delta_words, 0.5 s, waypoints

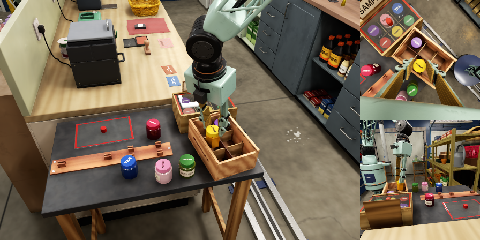R 116 601 688, 16 97 19, 78 0 -62, 47. Base. Camera 740, 0 64 76, 100 0 0

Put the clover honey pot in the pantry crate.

R down 44 tipaway 0 close 10 B501500500
